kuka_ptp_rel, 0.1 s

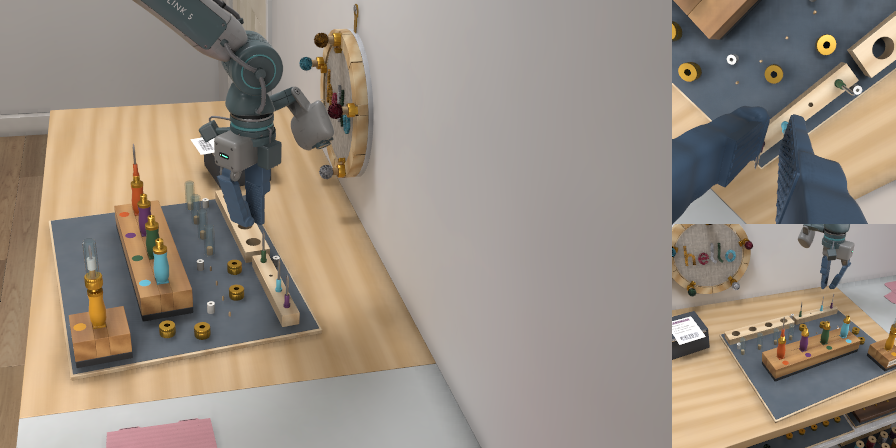R joints -14 46 86 0 48 57, 639 152 160, 0 0 -100, 68 73 0, 13. Torso joints 249. Base. Camera 625 -1000 822, 11 86 -51, 99 -10 4

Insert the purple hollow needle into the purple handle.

PTP_REL {A1 1.30, A2 1.71, A3 -2.28, A4 0.01, A5 0.56, A6 -1.31}
